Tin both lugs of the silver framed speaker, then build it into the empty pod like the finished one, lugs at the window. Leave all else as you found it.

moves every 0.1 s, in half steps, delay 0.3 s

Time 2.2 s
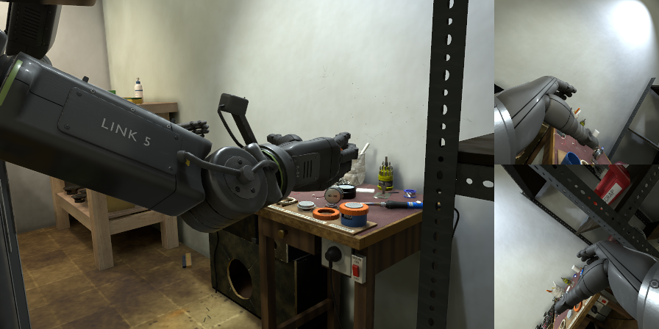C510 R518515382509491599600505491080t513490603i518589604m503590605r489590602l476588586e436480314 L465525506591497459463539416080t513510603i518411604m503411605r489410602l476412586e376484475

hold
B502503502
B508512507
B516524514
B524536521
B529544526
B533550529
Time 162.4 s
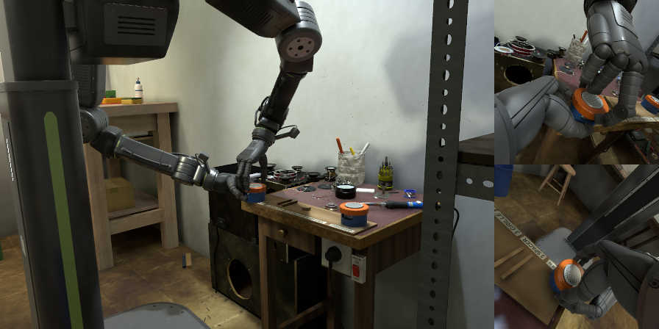C510 R502559500500600501428501430053t512507605i520573605m505573605r492534550l482534545e525469463 L501568502562543434427501432032t514493604i512434605m505462553r491464547l482465543e391516514

R499500498500564500500
R499500498500596500500r499501499e542510426
R500500497500620500500
R500498497501630502500
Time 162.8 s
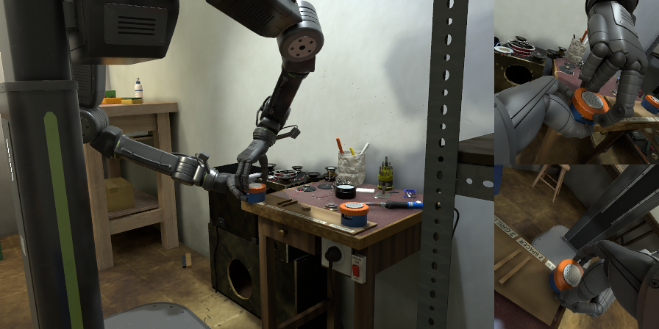C510 R502559500501600500422501437053t513507605i520573606m505572605r492535548l482535543e526469461 L501568502562543434427501432032t514493605i513434605m505462553r491464547l482465543e391516514

R500498497501632502500
R499498498501632502500
R497500500501628502500
R493498501501622502500
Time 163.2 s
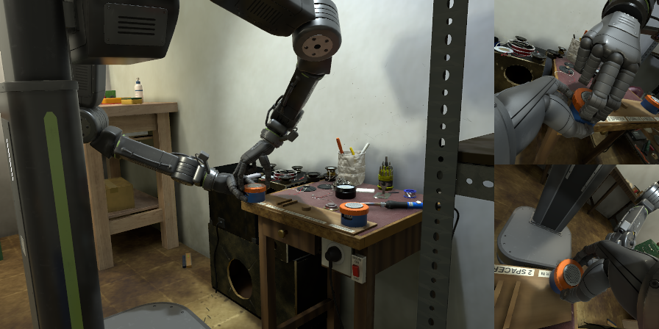C510 R502559500501600500400501495053t513507605i520573606m505572605r491536547l482535543e534470448 L501568502561543434427501432032t514493605i513434605m505462553r491464547l482465543e391516513

R496496501503596503500e501408565
R499496498503568503500i499490499m500491499e495432558
R504500499502546499500e494472529
R503500497500538497500e500490506
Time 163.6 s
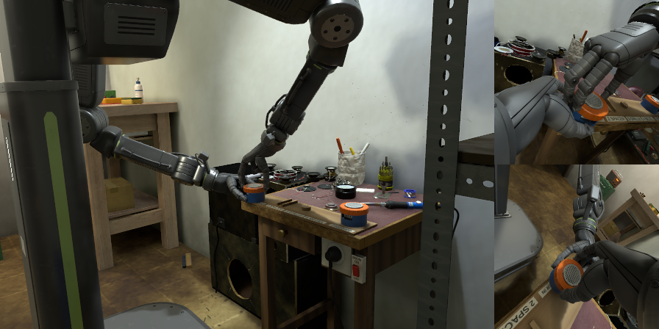C510 R502559500501600499430501572053t513505605i520571606m505571605r491536547l482535543e539457444 L501568502561543434427501432032t514493605i513434605m505462553r491464547l482465543e391516514

R500500497500534497500
R499498498499532498500e502502496
R500498500499532498500
R499498498500532500500
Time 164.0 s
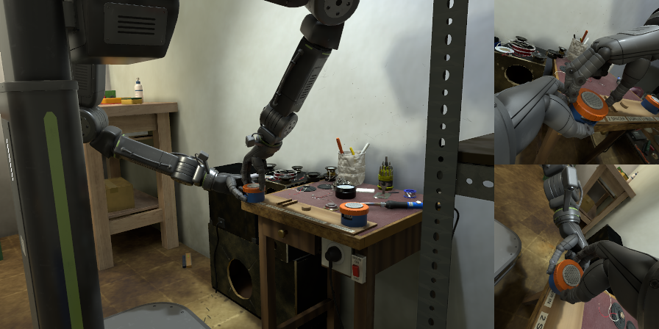C510 R502559500500600500452500588053t513506605i520572605m505571605r491536547l482535543e539454447 L501568502562543434427501432033t514494605i513434605m505462553r491464547l482465543e391516513

R500500497500524500500
hold
hold
hold
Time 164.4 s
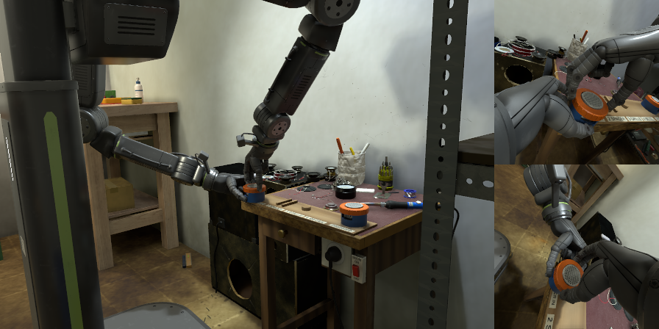C510 R502559500500600499470501595053t513506605i520572605m505571605r491536547l482535543e539455447 L501568502562543434427501432033t514494605i513434605m505462553r491464547l482465543e391516514

R500498500500504500500
R498498501500508500500e502508490
R498498501500510500500
R497500500502512499500
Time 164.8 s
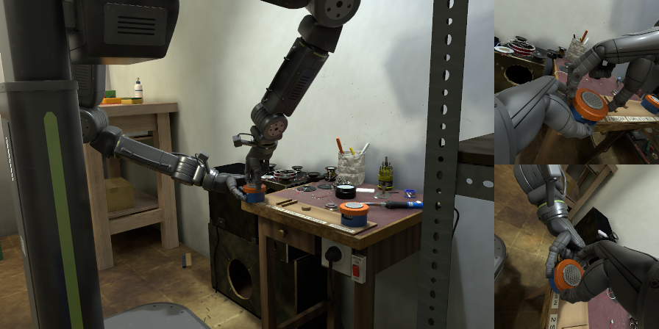C510 R502559500500600499476501597053t513506605i520572605m505572605r491536547l482535543e539455446 L501568502562543434427501432033t514494605i513434605m505462553r491464547l482465543e391516514

R497500500502524499500e503522479
R497498500500536500500e504536465
R499498498500544500500e503548455
R500500500500548500500e499556450
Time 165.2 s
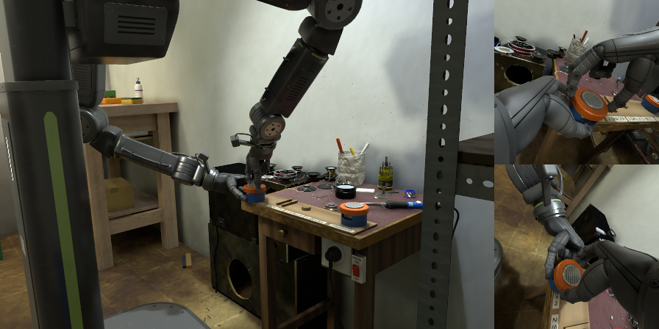C510 R502559500500600499482501598053t513506605i520572605m505572605r491536547l482535543e539456445 L501568502561543434427501432033t514493605i513434605m505462553r491464547l482465543e391516513

R500500500500550500500t504524497e495560449
R500500500500550500500e488568447
R500498500502550499500e483566454
R499498498502550499500
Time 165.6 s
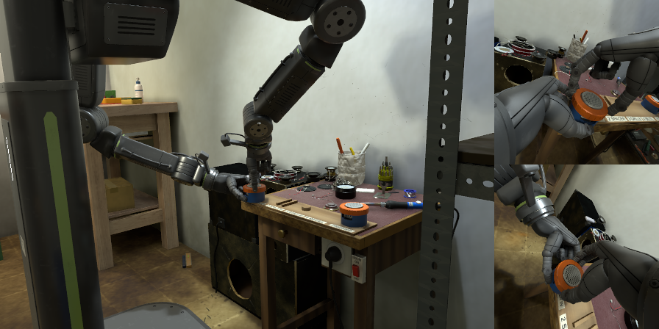C510 R502559500500600499507501600053t511506605i520572605m505572605r491536547l482535543e540463439 L501568502561543434427501432032t514493605i513434605m505462553r491464547l482465543e391516514

R500500500502550499500t506524497
R500500500500550500500
R500500500500548500500
R500498500500550500500
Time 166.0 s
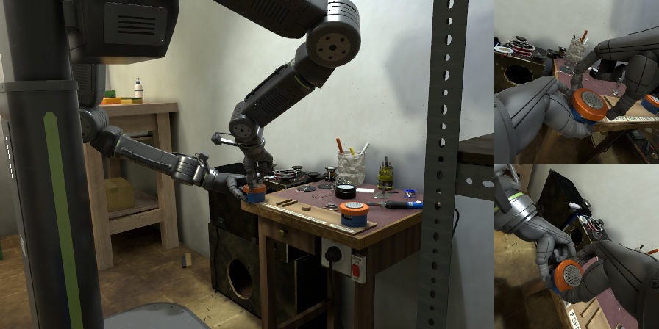C510 R502559500499600499539501592053t511506605i521572605m506573605r491536547l482535543e536476431 L501568502561543434427501432032t514493604i513434605m505462553r491464547l482465543e391516514

R500498500502550499500e478532514
R498498501502550499500t508524496i497491499m499489498
R497500500502550499500 Lt502479497i502523495
R493500504500548500500e492480573
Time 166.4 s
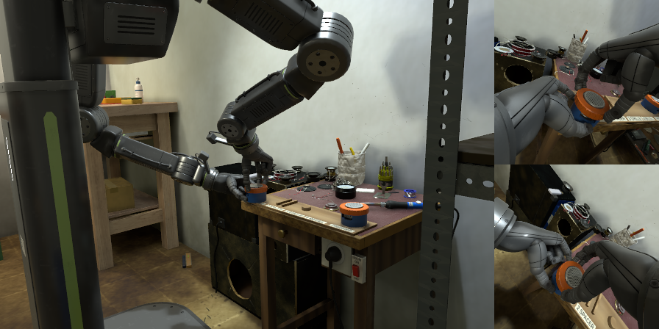C510 R502559500499600499561501579052t511506605i521571605m506573605r491536547l482535543e534480431 L501568502561543434426501432030t514491604i513434605m505462553r491464547l482465543e391516514

R494500502500548500500e499424632 Lt502487499i501513498
R500498500499546498500t503522496i500490499m500483497e496394656 Lt502495499i501500500m500500502r500500501l500500501
R507496496497534497500t497512497i501490499m500489498e490420610 Lt498496500i500501501m500501503r500501502l500501502
R507496496t496509498i501490499m500491499e491458556 Lt498494499i500505500
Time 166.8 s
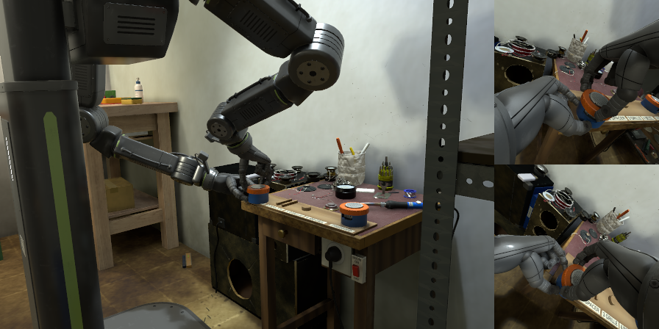C510 R501560500498600500581501559036t517519603i518565605m505569605r491536547l482535543e531484434 L501568502561544434426501432013t514481604i513449603m505462553r491464547l482465543e391516514

R503498497499506498500t495492504i501501501m501506502r500498508l500498507 Lt497500501i499500501m500501508r500502507l501502506
Rt497491505i501500502 Lt499499501i499499502
Rt498494503i501499501 Lt499499501i500500501
Rt499501501m500502501 Lt499497501i500503501
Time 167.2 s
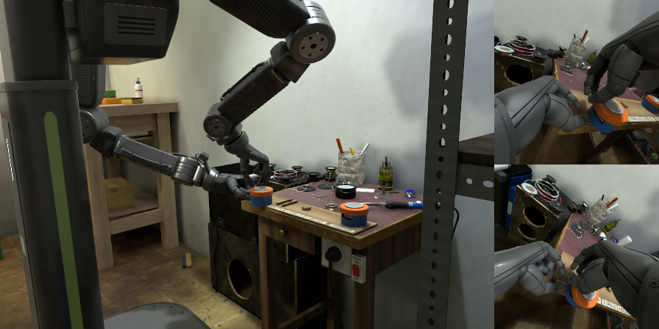C510 R502559500499600500590501543006t515535600i519553604m505554602r491535547l482535543e530471454 L501568502562543434427501432004t514474603i514451604m505463556r491465549l482466545e391516513

Rt500504500i500495500m500501501 Lt499496500i500505500l500500501
Rt500504500i500496500 Lt499495500i501505500
Rt500504500i500496500 Lt499494500i501507500
Rt500503500i500495500 Lt499495500i501506499
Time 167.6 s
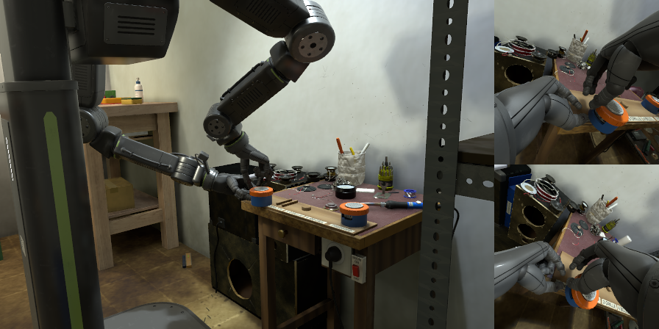C510 R502559500500600500590500543017t513529604i520553605m506563605r491534555l482533550e530470455 L501568502562543434427500432003t514473605i513451606m505464562r492467555l482467550e391516513

Rt500503500i500495500 Lt498494500
Rt500504500i500495500 Lt498493500
Ri500495500 Lt499490496i501508497m500500499l500500499
Rt500503499i499498499m500497499 Lt500481492i503517493m500500497r500500498l501500498
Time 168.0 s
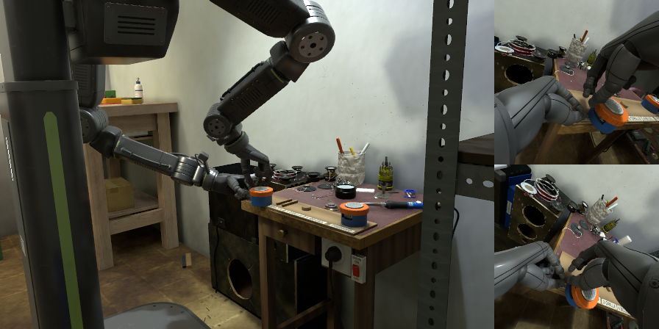C510 R502559500500600500590500543011t513532604i520548605m506564606r491534555l482533550e530470455 L501568502562543434427500432000t514469605i514457605m505463562r492467555l482467550e391516513

Rt501510496i498494498m499492498r500500499l501500499 Lt501476488i504523489
Rt500502500i500498500m500497500r500500501l501500501 Lt501477489i504521489m500500497r500500497l501500498
Rt500500501m500496501 Lt499495498i501502499m500500497l501500498
Rm500497501l500500501 Lt499498499i500498500r500500498l500500498
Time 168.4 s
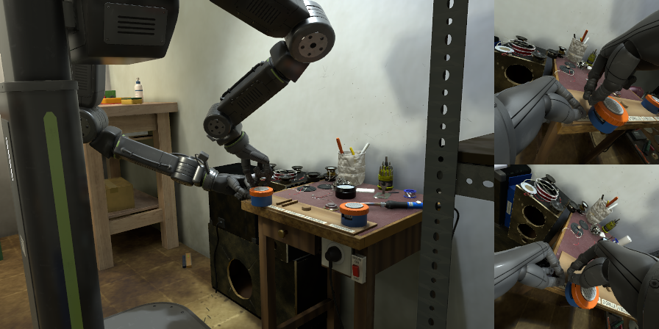C510 R502559500500600500590500543002t513537604i520543605m505560605r491534555l482533549e530470455 L501568502562543434427500432000t514466605i514459605m505463560r492467554l482467549e391516513

Rt500499500i499499499m500493500 Lt499495498i501502499m500500499r500499499l500499499
R499496498t501490500i500507500m500495500 L498498501t499497498i500502499m500500501l500499500
R499490498t501485500i501515501m500503500e501490504 L495496504t498504500i499495501m500500503r500500501l500500501
R499484498t501486500i501516500m500506500e502482509 L492494509t498511500i498487501m500500505r500501502l500500502
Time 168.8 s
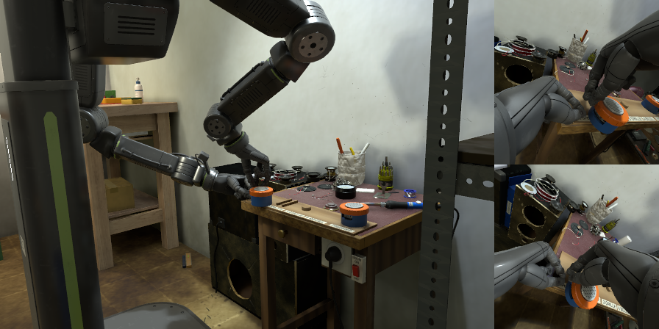C510 R502559500500600500590500543001t512536605i521543606m505556605r491534556l482533550e530470455 L501568502562543434427500432000t514466605i515457605m505463557r492467552l482467546e391516513

R499478498i500511500e503474513 L489494512r500501503l500500502
R499478498500492500500i499505499e506470510 L489494515t500505500i499495500r500500502
R502478499500482500500t500501500i499499500m500498500e513474497 L493494517t500506500i499494499l500500501
R502482496500464500500t500497500i500503500m500503500e523488469 L498494515500502500500t500510500i499490499r500499501l500500501
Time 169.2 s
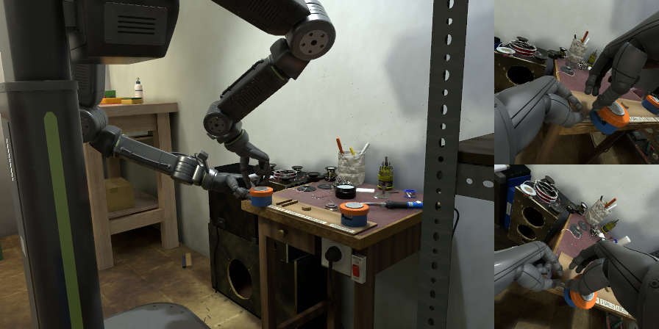C510 R502558500500600500590500543023t513522605i521556606m505558605r491534556l482533550e530469456 L500568503562543434427501432003t512472604i514449606m505464561r492467553l482467548e391516514

R502488493500446500500t500491500i500508500m500509500e530488455 L503494516t500515500i499485500
R502492490500430500500t500486500i500514500m500514500e535486443 L505494514t500517500i500483500
R504496489501418502500t500483500i500517500m500516500e537486427 L506494516500502500500t500517500i500483500
R504498489501410502500t500482500i500517500m500517500e537492415 L505494514500504500500t500513500
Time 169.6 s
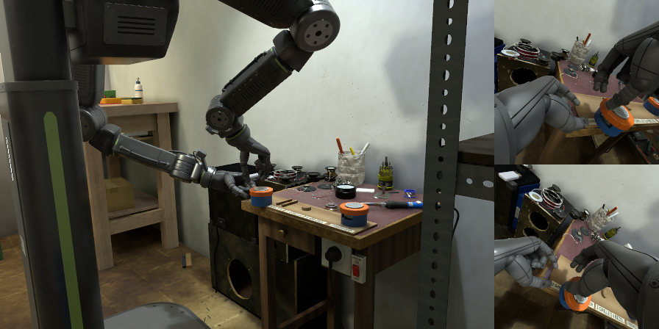C510 R502554500500600500584501555028t513519605i520560606m505560605r491534556l482533550e532465455 L499567506561543434427500432018t512482604i512439605m505463562r492466555l482467549e389515517

R504498489501408502500i500512499m500513499e534488414 L506494516
R504498489503408500500t500493499 L506494513
R505498488503408500500 L504496510500502500500t501500500
R505498488500406500500 L504496507
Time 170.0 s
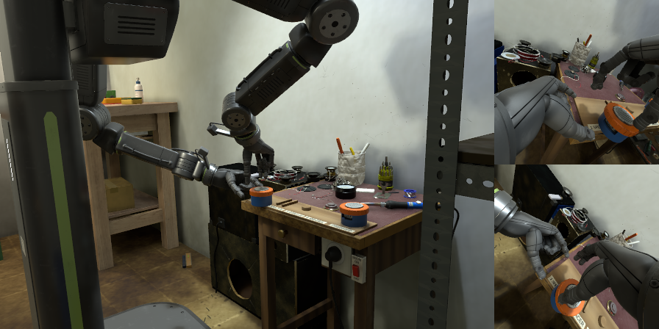C510 R503554498499600499549501587070t513498605i520581606m505580606r491534556l482533550e538463444 L500566509560544433425500433047t512501605i512420606m505463562r492466555l482467549e390515521

R505500488500406500500 L501498504t500499500
R504500489498408501500
R504500489498408501500
R504498489498408501500
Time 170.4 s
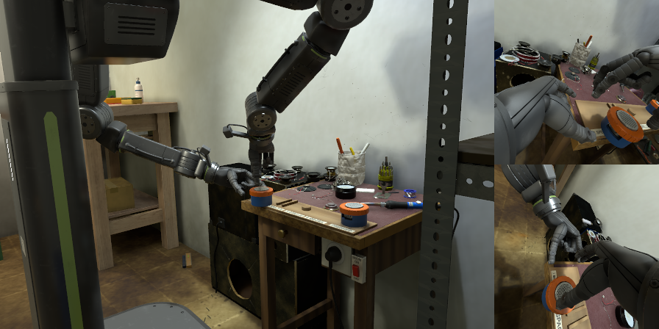C510 R504554497500600500495500600078t513494604i520584605m505585605r491534556l482533550e542457436 L501565511559544432425500434048t513502605i512419606m505463562r492466555l482467549e391514523

R505498490500408500500
R505498490500408500500
R505498490500408500500e490502530
R504498489498408501500e490516522
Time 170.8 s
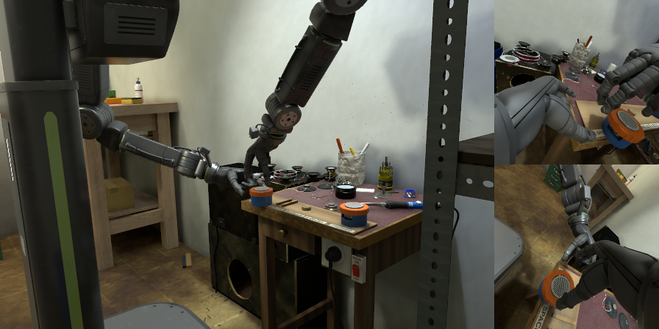C510 R504554495500600500443500582078t513494604i520584605m505585605r491534556l482533550e542451439 L501565511559544432425500434048t513502605i512419606m505463562r492466555l482467549e391514524

R504498489498408501500e491530514
R504498489500410500500e489538515
R504498489500412500500e488544511
R504500489499422498500e486544512
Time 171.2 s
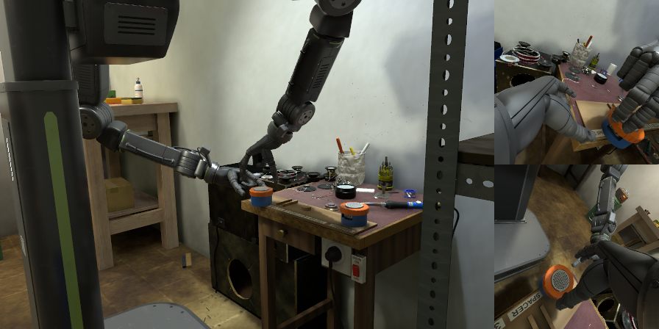C510 R505554493500600500408500540078t513494604i520584605m505585605r491534556l482533550e541450444 L501565511559544432425500434048t513502605i512419606m505463562r492466555l482467549e391514524

R502500490499434498500e488538508
R502500493499456498500
R500498497500476500500
hold
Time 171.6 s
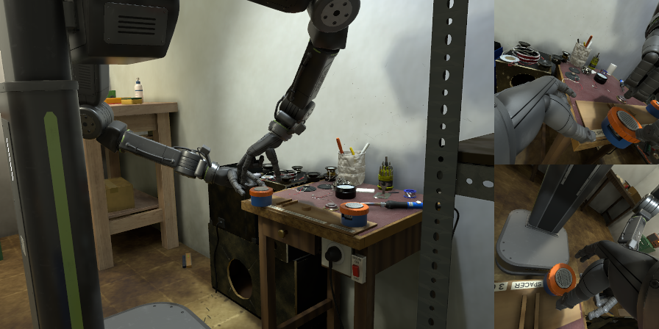C510 R506554492500600500400500490078t513494604i520584605m505585605r491534556l482533550e539457446 L501565511559544432425500434048t513502605i512419606m505463562r492466555l482467549e391514524

hold
hold
R499504498t500502500i500499500m500498500
R499508498t500508502i500496501m500495501r500500499l500500499
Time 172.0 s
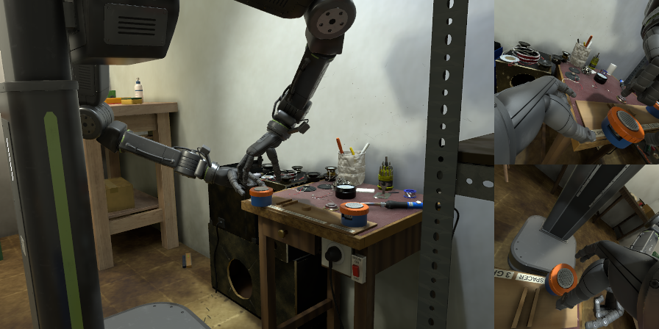C510 R506553491500600500403500475078t513494604i520584605m505585605r491534556l482533550e538460447 L501565511559544432425500434048t513502605i512419606m505463562r492466555l482467549e391514524

R499514498t500501500i500499500m500499500
R499518498m500500501
R499520498m500501500l501500500
R500518500
R500516500
